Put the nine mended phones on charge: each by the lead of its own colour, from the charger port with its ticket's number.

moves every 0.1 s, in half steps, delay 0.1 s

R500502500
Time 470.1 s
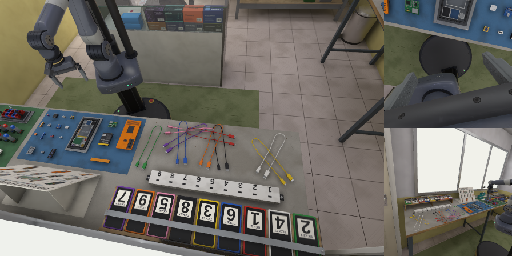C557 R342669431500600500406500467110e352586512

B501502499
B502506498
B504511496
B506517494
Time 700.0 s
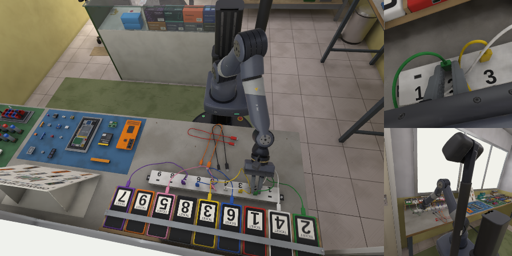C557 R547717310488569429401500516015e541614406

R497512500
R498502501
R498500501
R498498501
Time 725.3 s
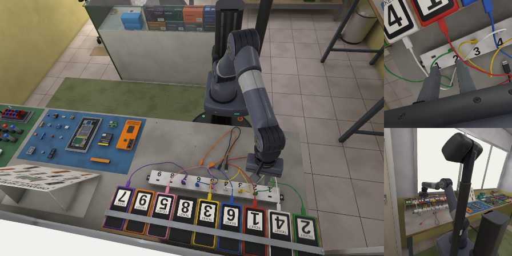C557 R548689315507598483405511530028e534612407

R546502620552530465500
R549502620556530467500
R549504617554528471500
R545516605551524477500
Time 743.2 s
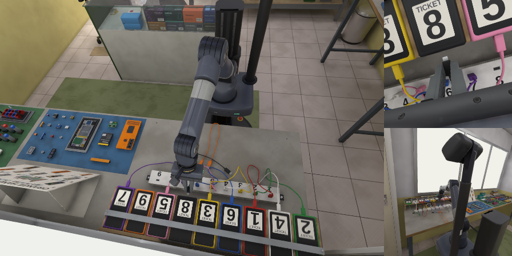C557 R480702311495594467401500517012e509616405

hold
R499498496
R500498490
R500500490
R499502496
R498500494
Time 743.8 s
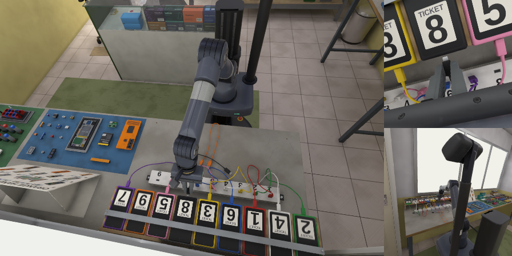C557 R480702309495594467401500517012e509617403

R498500491
R498500488
R497502487
R497502484
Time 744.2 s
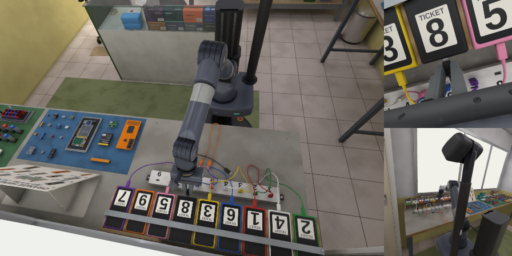C557 R479702307495595468401500517012e509618402

R497502487
hold
R497504487
hold
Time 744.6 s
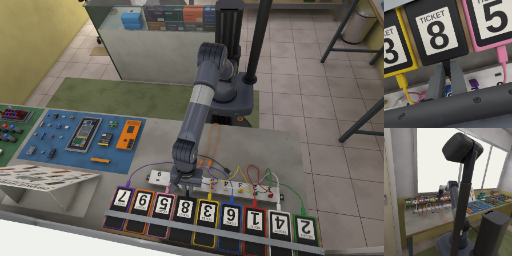C557 R479702307495595469401500517012e508619401

hold
R498502494
R499500498496500501516
R500500500
hold
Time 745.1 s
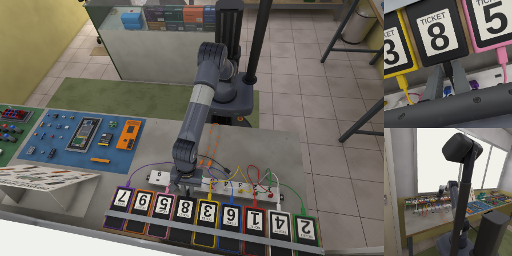C557 R479701306495595468401500517022e508619401

hold
R501498504
R501490507
R500480513
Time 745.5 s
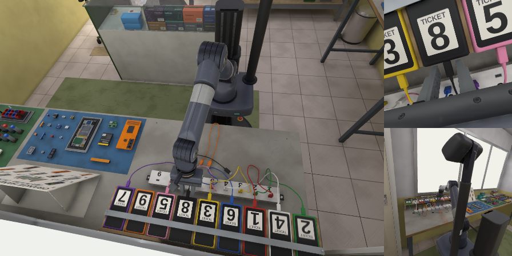C557 R479701306495594467401500517028e509618401

R506464526499506496500
R512454540498514491500
R518454557496528480500
R526464569496542470500
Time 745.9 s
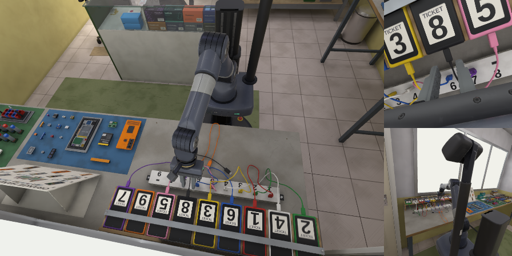C557 R481693313497594466403505524028e510614407

R533480581497556458500
R538494585499564449503
R541500585503570443500
R542500582507570442500
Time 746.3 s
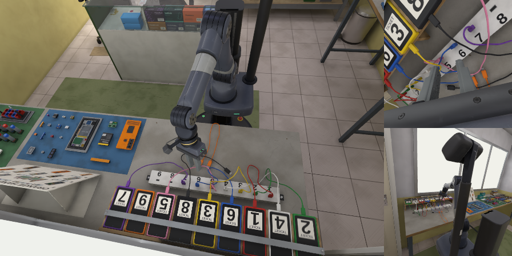C557 R489689330512592463430535562031e513605423

R540502571512568441500
R538502556514568442500
R536502538519568441500
R533504525523566440500
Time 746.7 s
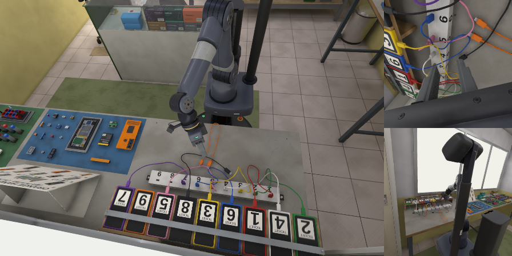C557 R497689344531586459489546588031e515600434

R531512516526562440500
R530520514527558442500
R525530515525550448500
R522536518521538457500
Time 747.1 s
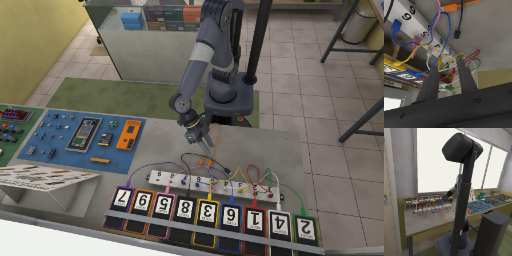C557 R504691348547577456546521586031e513600435

R515534516516526469500
R507526512510516481500
R504516507506508492500
hold
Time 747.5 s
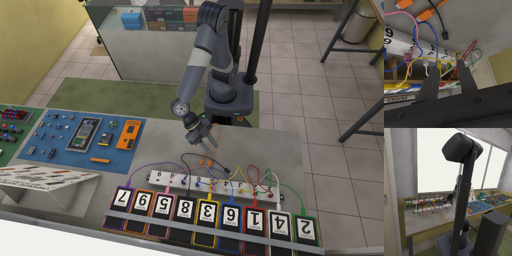C557 R507698350554571455564500577031e510602432

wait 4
R500502500
hold
R500502500
R500502500
hold
R502504499499500498497
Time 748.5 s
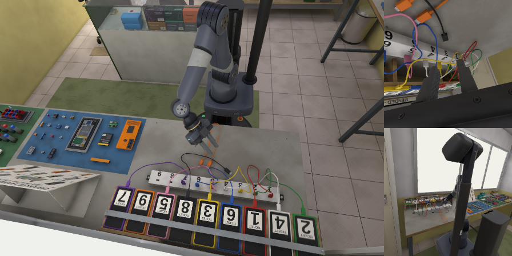C557 R507698350554571455564500577031e510602431

R508516494499502498497
R517534486500504500500
R531556475500506500500
R541572464500508500496
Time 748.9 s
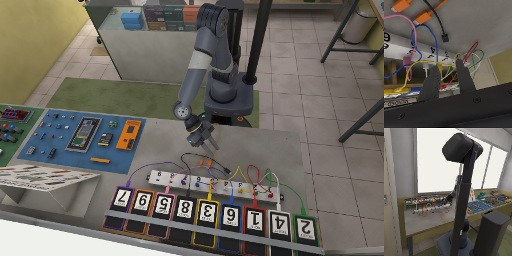C557 R509701349554571454565500576028e510603429

R544580462500508500500
R543578465498508501500
R534566472498506501500
R523548481500504500500
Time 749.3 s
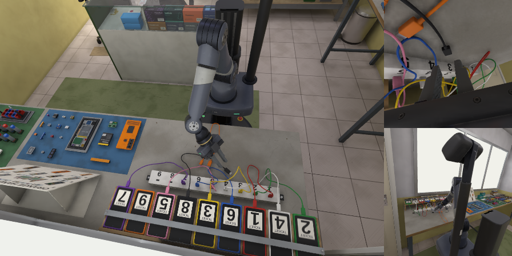C557 R518718340551571451569500572024e509609416

R512530490
R506518495
hold
R501504502
